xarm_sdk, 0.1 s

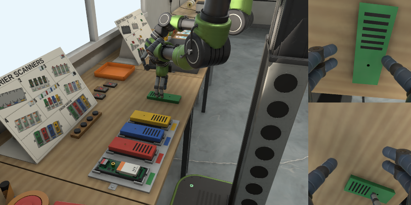R 432 -285 105, 0 0 -100, -86 -50 0, 67, tips 0 -43 145, 12 42 147, -12 42 146. L 337 -129 54, 0 1 -100, 1 -100 -1, 66, tips 0 42 145, 12 -41 147, -12 -41 147. Base. Camera 39 881 623, 27 -81 -52, -95 -32 0
right.set_servo_cartesian([432.4, -284.9, 104.9, -179.9, 0.2, -59.9])
right.set_gripper_position(452)
right.move_thumb(0.0, -42.6, 145.3)
right.move_index(11.5, 41.6, 146.7)
right.move_middle(-11.5, 41.6, 146.5)
left.set_servo_cartesian([336.7, -129.2, 54.4, -179.4, 0.1, 0.7])
left.set_gripper_position(444)
left.move_thumb(0.0, 41.9, 145.3)
left.move_index(11.5, -41.1, 146.7)
left.move_middle(-11.5, -41.0, 146.5)
base.move(0.0, 0.0, 0.0)

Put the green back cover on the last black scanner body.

right.set_servo_cartesian([432.5, -284.8, 104.7, -180.0, 0.0, -59.9])
right.set_gripper_position(455)
right.move_thumb(0.0, -43.7, 145.3)
right.move_index(11.5, 41.9, 146.7)
right.move_middle(-11.5, 41.9, 146.5)
left.set_servo_cartesian([332.4, -149.1, 53.8, -179.7, -0.1, 0.3])
left.set_gripper_position(440)
left.move_thumb(0.0, 41.6, 145.3)
left.move_index(11.5, -41.6, 146.6)
left.move_middle(-11.5, -41.6, 146.5)
base.move(-0.1, 0.0, 0.0)
